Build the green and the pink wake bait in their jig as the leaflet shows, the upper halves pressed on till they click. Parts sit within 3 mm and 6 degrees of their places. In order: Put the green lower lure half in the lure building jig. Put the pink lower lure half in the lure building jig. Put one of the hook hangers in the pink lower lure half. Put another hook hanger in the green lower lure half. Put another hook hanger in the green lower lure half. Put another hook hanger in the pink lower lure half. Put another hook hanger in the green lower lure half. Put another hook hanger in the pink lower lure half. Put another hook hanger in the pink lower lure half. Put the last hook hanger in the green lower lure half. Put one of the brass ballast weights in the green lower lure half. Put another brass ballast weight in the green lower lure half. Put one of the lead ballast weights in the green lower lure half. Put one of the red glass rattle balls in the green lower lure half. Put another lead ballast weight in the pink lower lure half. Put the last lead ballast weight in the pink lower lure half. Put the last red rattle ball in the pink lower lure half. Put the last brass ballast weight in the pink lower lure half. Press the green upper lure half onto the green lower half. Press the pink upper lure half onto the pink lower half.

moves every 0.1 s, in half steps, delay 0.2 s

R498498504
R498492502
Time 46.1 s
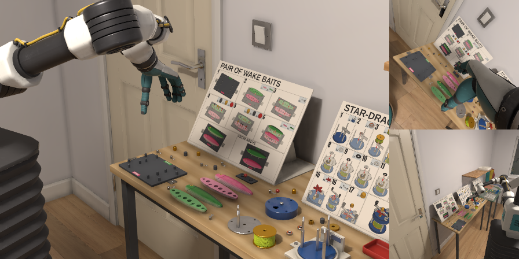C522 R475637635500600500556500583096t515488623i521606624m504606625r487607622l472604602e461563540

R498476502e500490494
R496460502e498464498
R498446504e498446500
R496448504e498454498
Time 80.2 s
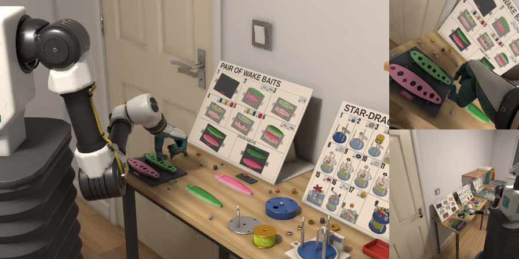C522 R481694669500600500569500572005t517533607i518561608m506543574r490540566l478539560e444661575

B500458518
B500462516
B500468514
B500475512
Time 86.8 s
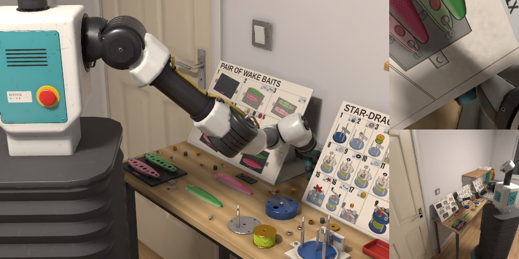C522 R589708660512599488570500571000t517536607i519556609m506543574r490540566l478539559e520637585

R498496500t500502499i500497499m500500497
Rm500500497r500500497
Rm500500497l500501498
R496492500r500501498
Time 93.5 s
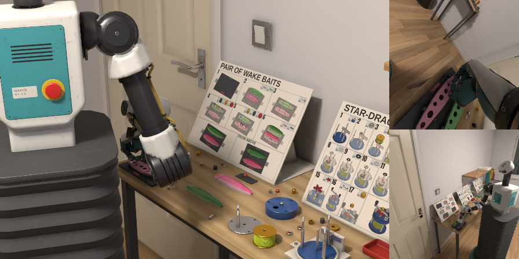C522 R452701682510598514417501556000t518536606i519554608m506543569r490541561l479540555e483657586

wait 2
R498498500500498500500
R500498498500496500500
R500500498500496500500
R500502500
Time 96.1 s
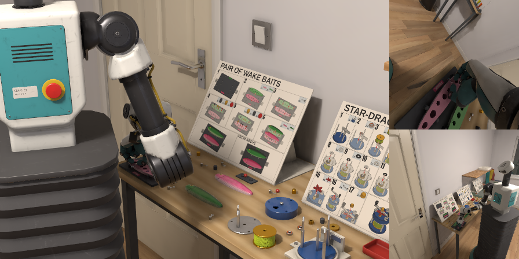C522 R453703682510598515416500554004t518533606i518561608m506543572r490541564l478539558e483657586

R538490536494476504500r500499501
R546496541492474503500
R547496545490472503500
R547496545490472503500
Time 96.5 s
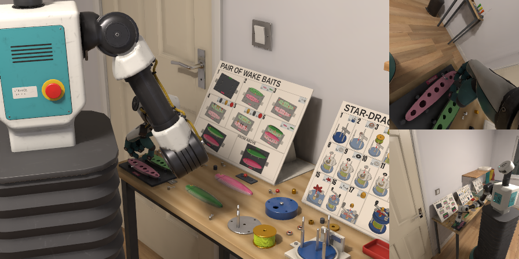C522 R457701686506599513410500544004t518533606i518561608m506543574r490540566l478539559e494653594

R547496545492474503500
R547498543492474501500
R547500543492472501500
R544506539492474501500
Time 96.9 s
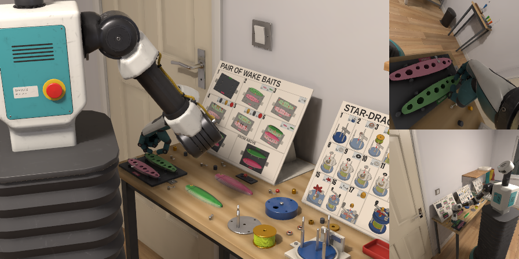C522 R468701695502600507403500526004t518533606i518561608m506543574r490540566l478539559e501647610

R530516528494478500500
R513522515494484500500
R502514504496492500500
R500502500
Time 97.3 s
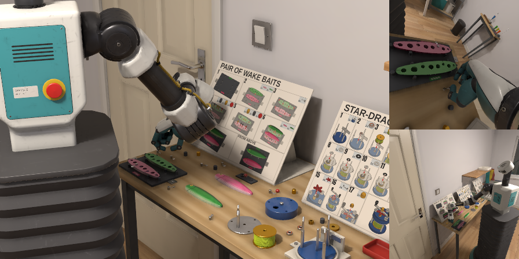C522 R477703703500600502400500508004t518533606i518561608m506543574r490540566l478539559e496644625

hold
hold
hold
hold
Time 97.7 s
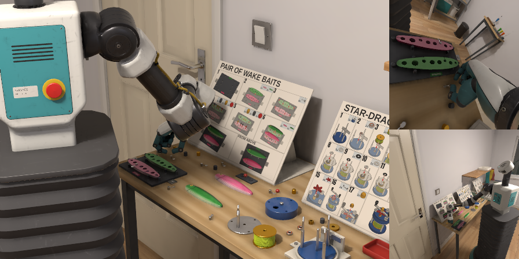C522 R477705704500600500400500504004t518533606i518561608m506543574r490540566l478539559e493644628

hold
R498496496
hold
hold
hold
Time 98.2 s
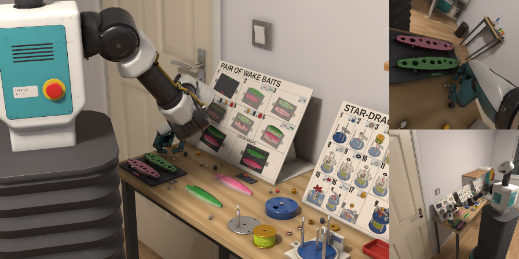C522 R477705703500600500400500504004t518533606i518561608m506543574r490540566l478539559e494644628

R502504498
R502510498
R500510498
R500508500
R498506500
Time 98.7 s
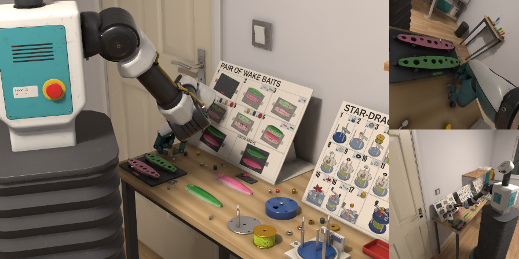C522 R478706703500600500400500504004t518533606i518561608m506543574r490540566l478539559e493644628

R498504498
hold
hold
hold
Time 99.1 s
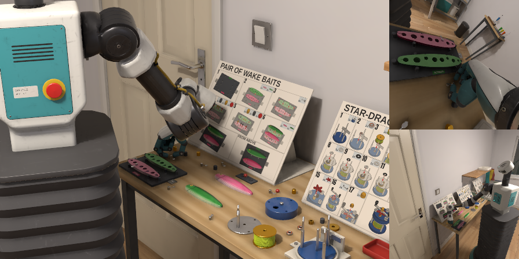C522 R478708703500600500400500504004t518533606i518561608m506543574r490540566l478539559e492645629

Rt500504500i501495500
hold
Rt500504500i501495500
Ri500495500
Rt500497500i500499500
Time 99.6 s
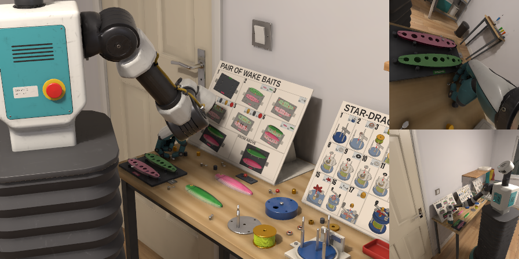C522 R478709703500600500400500504000t518536606i519557608m506543574r490540566l478539559e492645629

Rt500499499i500498498m500500499r500500499
R498498500m500500498r500500497l501500498
Rt500502499i500497499m500500497
Ri500498500m500500497r500500497l501500497
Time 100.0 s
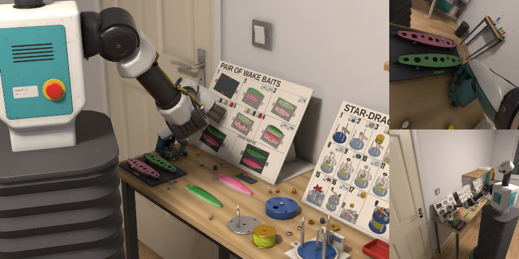C522 R478708703500600500400500504000t518535606i519555608m506543573r490540566l478539559e492645629

Rm500500497r500501498
R498492498t500502499i500498499r500501498l500501498
R498486498
R500480498500508500500m500501499
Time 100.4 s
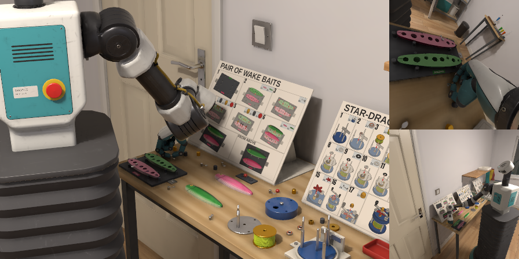C522 R478708703500600500400500504000t518535606i519555608m507543569r490540562l479539556e492645629

R498480498500520500500
R496480496500530500500
R494478494500536500500t500502500
R495478492500538500500
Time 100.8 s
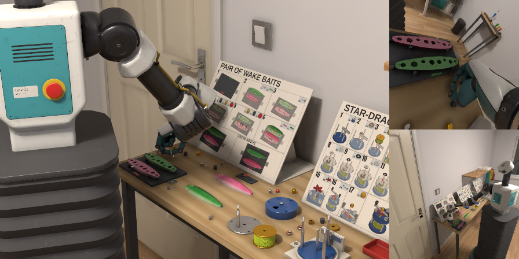C522 R478705703500600500401500513000t517536606i519554608m507544568r490541561l479540555e495644626

R491480491502538500500
R489484489502538500500
R485486487500538500500
R485488487500540500500
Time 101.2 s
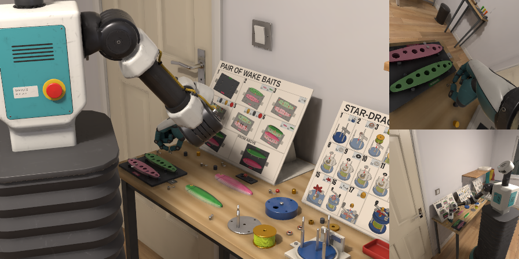C522 R477702702500600500408500540000t517536606i519554608m507544568r490541561l479540555e501644617

R485490487500540500500
R483494485500538500500
R483496485500538500500
R483496485500538500500
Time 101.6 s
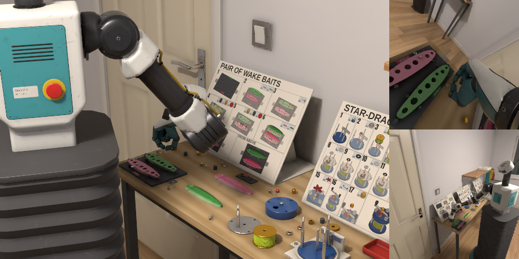C522 R474700699500600500423500564000t517536606i519554608m507544568r490541561l479540555e504645608

R483498485500540500500
R483498485500540500500
R485498485500538500500
R485498487500538498500
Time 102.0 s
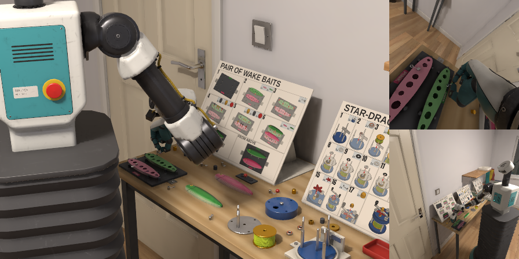C522 R471700696500600500444500583000t517536606i519554608m507544568r490541561l479540555e501649600

R483498487500538498500
R483498485500538500500
R483498485500538500500
R485504487500536498500
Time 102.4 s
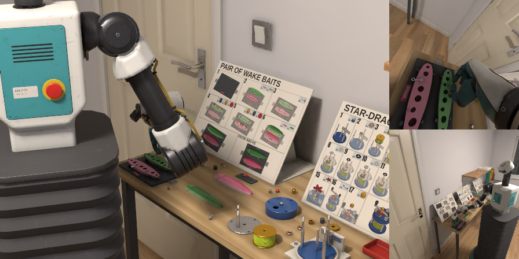C522 R468699693500600500469500595000t517536606i519554608m507544568r490541561l479540555e492654593

R488508493500526498500
R494510498500516500500
hold
hold
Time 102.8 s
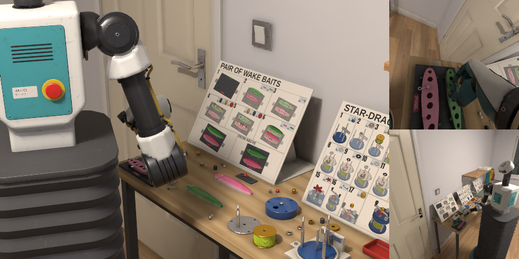C522 R465701691500600500491500600000t517536606i519554608m507544568r490541561l479540555e480659588

hold
hold
R498498500500510498500
R498500500500520498500
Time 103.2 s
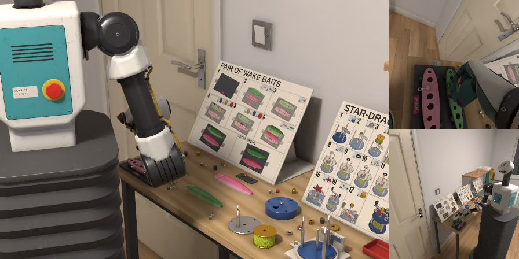C522 R466701691500600500493500600000t517536606i519554608m507544568r490541561l479540555e479659588

R498502500500516500500
R498502500
R500504500
R500506500
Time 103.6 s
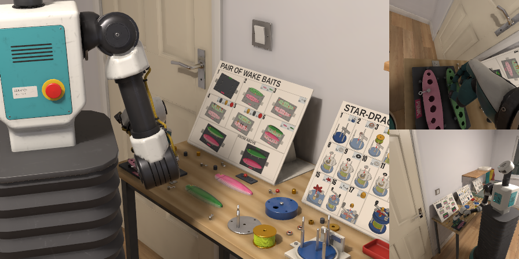C522 R466702691500600500502500600000t517536606i519554608m507544568r490541561l479540555e475660588

R498508500
R498506500
R498502500
hold
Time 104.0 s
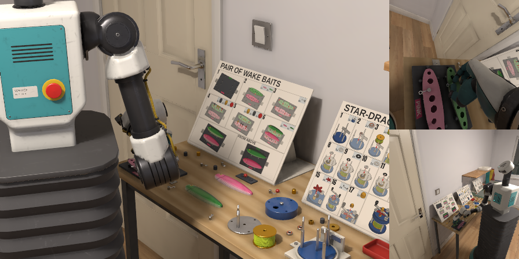C522 R466704691500600500502500600000t517536606i519554608m507544568r490541561l479540555e475660587

hold
hold
Rt500501500i500499500
Rt500499500i500501500
Rt500496501i500503500
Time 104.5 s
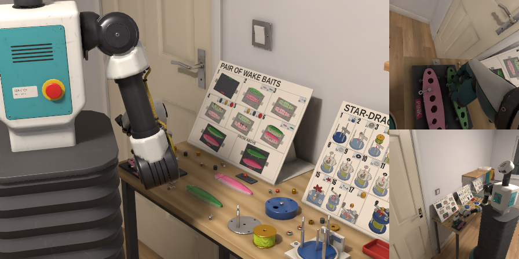C522 R466704691500600500502500600000t517536606i519554608m507544568r490541561l479540555e475660587

Rt500495500i499505500
Rt500498500i499506500m500500502r500500502l500500502
Rl500499502
Rm500500502l500499503
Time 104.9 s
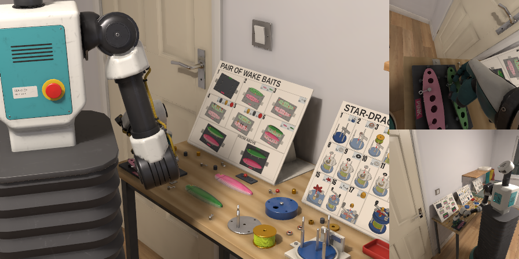C522 R466704691500600500502500600003t517533607i519557608m507544568r490541561l479540555e475660587

Rm500500502r500500502l500499503
R498490500m500500502l500500502
R498482500500498500500m500500502r500500502
R508478500500490498500m499500502
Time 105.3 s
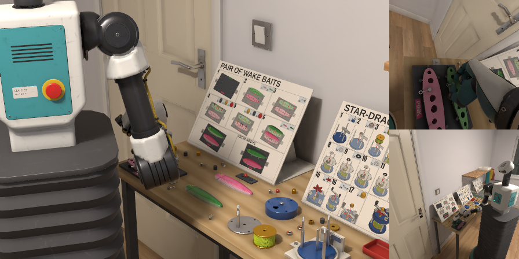C522 R466704691500600500502500600005t517533607i518561608m507544571r490541564l478539558e475660587

R520480499500480496500r500499501
R532486498500472496500m500500502
R540494499500468496500
R544498499500466496500
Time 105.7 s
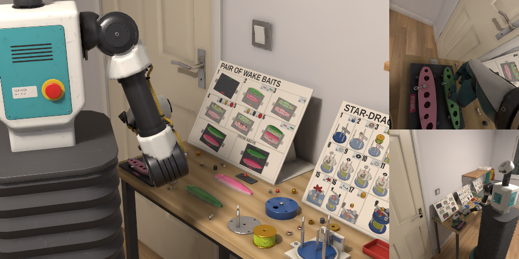C522 R469700691502600501492499600005t517533607i518561608m506544573r490540566l478539559e481658588

R546496499500466496500
R546496499500466496500
R544498499500466496500
R544498499502466496500
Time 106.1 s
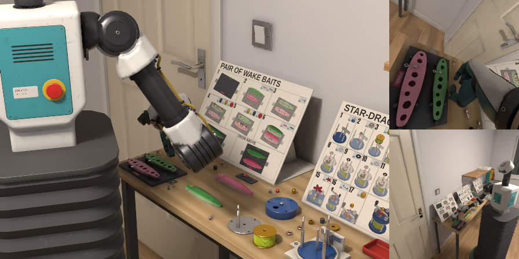C522 R477700690504600501471500596005t517533607i518561608m507544574r490540566l478539559e500649589

R544498499502466496500
R544498499502466498500
R544496499502466498500
R546496499502466496500
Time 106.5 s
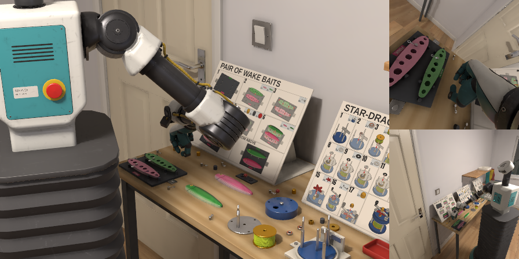C522 R489700690507600504446500584005t517533607i518561608m507544574r490540566l478539559e516635593

R546496499502466496500
R546498499502466496500
R546498497502466496500
R544496499502468498500
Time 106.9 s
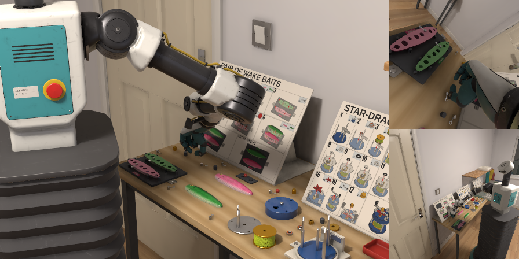C522 R499700690508599508427500568005t517533607i518561608m507544574r490540566l478539559e526622598

R546496499502466498500
R544496499504466498500
R544498497504466498500
R542504497504466498500
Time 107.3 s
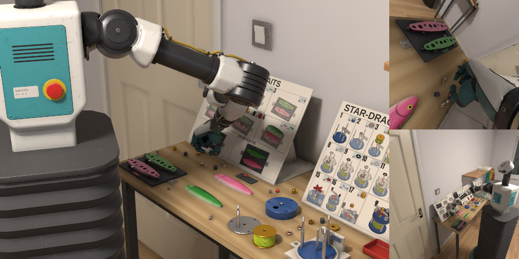C522 R509700690507599512413500548005t517533607i518561608m507544574r490540566l478539559e530614604

R536512496502466498500
R524518498502472498500
R512520499502478500500
R502512498
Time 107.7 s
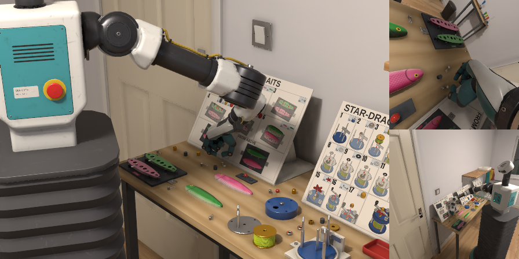C522 R518702690504599516403500526005t517533607i518561608m507544574r490540566l478539559e528617608

R496502500500496498500
hold
hold
R500504498500498500500
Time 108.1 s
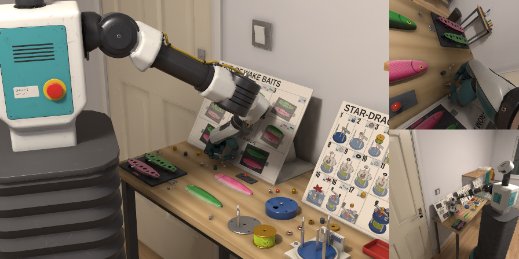C522 R518705690503598517402500519005t517533607i518561608m507544574r490540566l478539559e524622610

R500510500
R498512500
R496508500
R498506500
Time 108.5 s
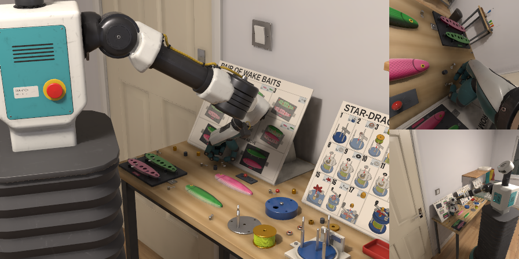C522 R519707690503598517402500518005t517533607i518561608m507544574r490540566l478539559e523624611

R498504500
hold
hold
hold
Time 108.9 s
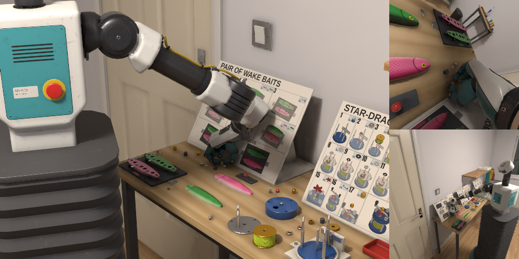C522 R518708690503598517402500518004t518533606i518561608m507544574r490540566l478539559e522625611

Rt500504500i501495500
hold
Ri501495500
Ri500495500
Rt500497499i500499499
Rt500499499i500499499m500500498r500501498l501500499
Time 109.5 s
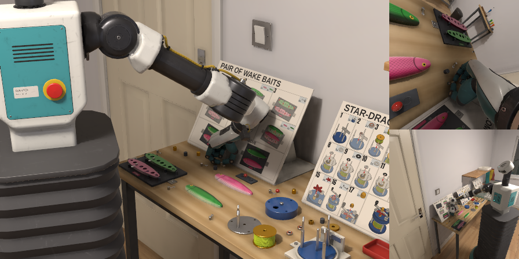C522 R519708690503598517402500518000t518537606i519557608m507544574r490540566l478539559e521626612

Rm500500497r500500497l501500498
Rt500502500i500498500m500500497l500500497
Rm500500497r500500497
Ri500498499m500500497l500501498
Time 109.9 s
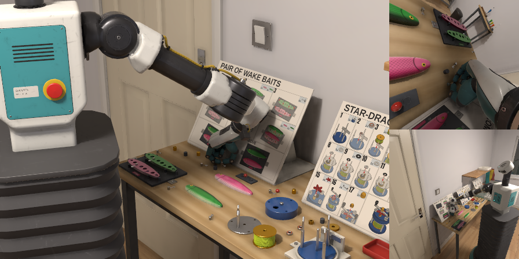C522 R519708690503598517402500518000t518535606i519555607m507544573r490540564l479539558e522626612

Rt500502499
R498490498r499501499
R496480500
R490460503498510500500
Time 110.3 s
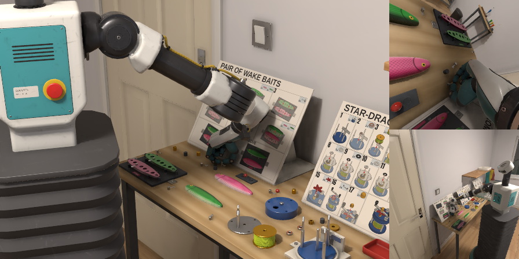C522 R519708690503598517402500518000t518536606i519555607m507544569r490540561l479540555e522626612

R478444507496520502500
R453448513494528502500
R431462518494532502500
R416478523494534504500
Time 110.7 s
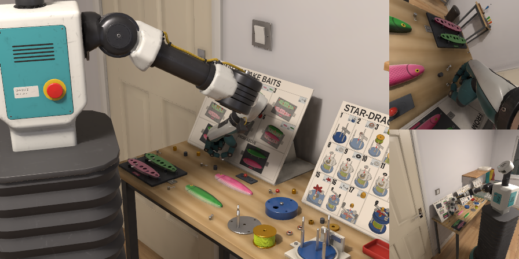C522 R517701691504599516403500525000t518536606i519555607m507544569r490541561l478540555e526619609

R412490525494534504500
R410496526496534504500
R412496527496532504500
R414498527496532504500
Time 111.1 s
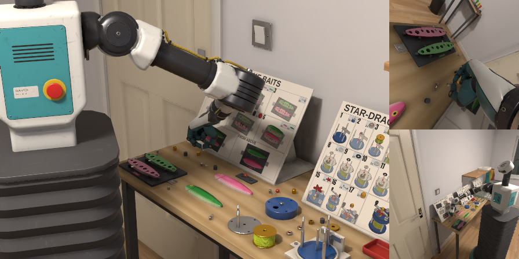C522 R501697695505599509412500547000t518536606i519555607m507544569r490541561l478540555e526621607

R414498527496534504500
R412498525496534504500
R414496525496534504500
R416496527496532504500
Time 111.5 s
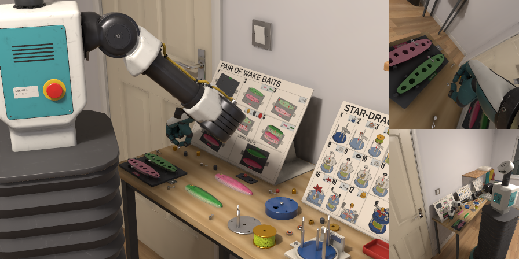C522 R483697700504600505425500566000t518536606i519555607m507544569r490541561l478540555e512638605

R418498525496532504500
R435508518498528504500
R455514511500520502500
R478512505500510500500
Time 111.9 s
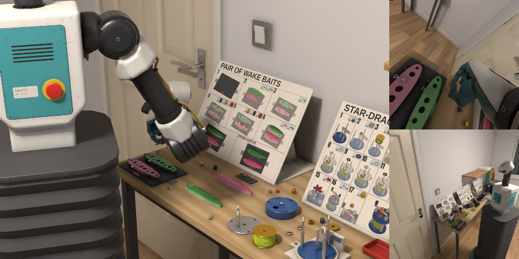C522 R466696706501600501443500582000t518536606i519555607m507544569r490541561l478540555e490653608

R492502501500504500500
hold
hold
B500501499
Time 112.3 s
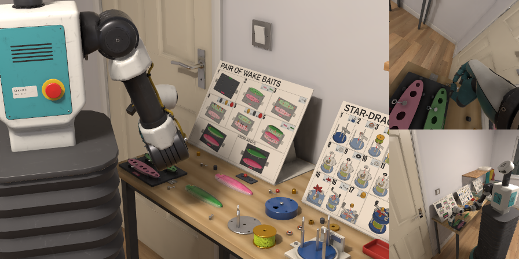C522 R460699707500600500451500587000t518536606i519555607m507544569r490541561l478540555e481657608

B502506489
B505514472
B508524455
B511530443
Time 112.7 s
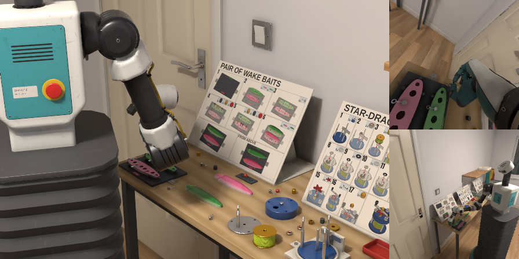C522 R460699707500600500452500588000t518536606i519555607m507544569r490541561l478540555e480657608

B511531441
B510527448
B507519463
B504510481
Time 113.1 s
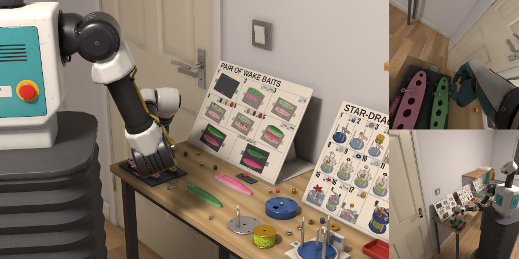C522 R466698699500600500466500594000t518536606i519555607m507544569r490541561l478540555e471657599

B501507486
B501513475
B502523457
B504531445
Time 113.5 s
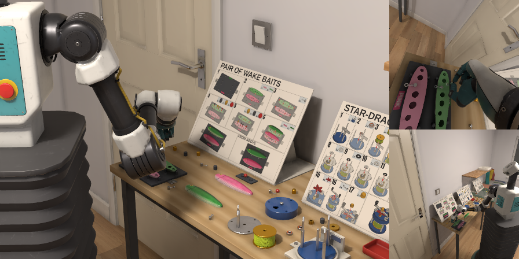C522 R470699696500600500473500596000t518536606i519555607m507544569r490541561l478540555e467657594

B504533442
B504530447
B503522461
B501511480
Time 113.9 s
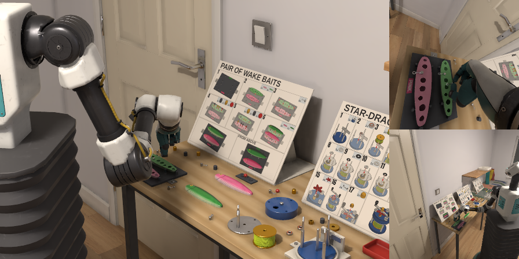C522 R473698685500600500488500599000t518536606i519555607m507544569r490541561l478540555e455657586

hold
hold
hold
hold
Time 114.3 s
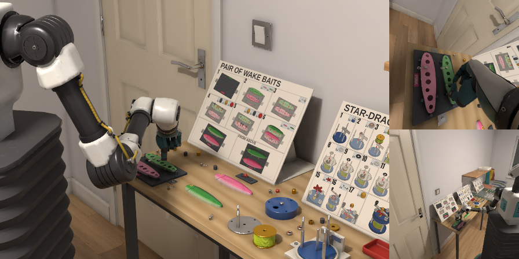C522 R474699680501600500495500600000t518536606i519555607m507544569r490541561l478540555e451657581

hold
hold
hold
hold
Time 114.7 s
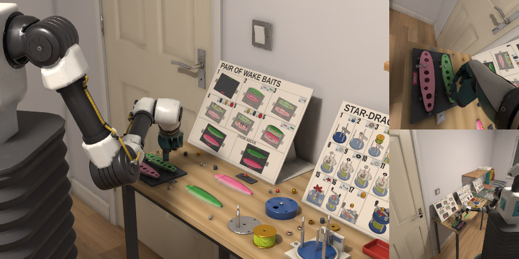C522 R476699679500600500495500600000t518536606i519555607m507544569r490541561l478540555e450657581

R500500498501500488500
R500502498501500478500
R494508500501500476500
R494510500501500480500
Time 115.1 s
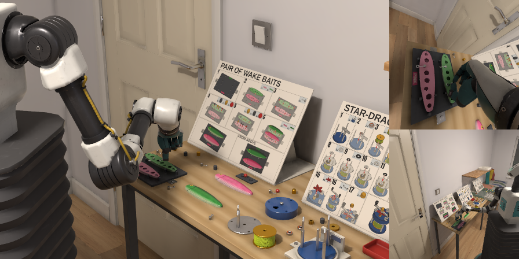C522 R476699680503600500495500600000t518536606i519555607m507544569r490541561l478540555e449658581

R496508500499500488500
hold
R500498502500500498500
hold
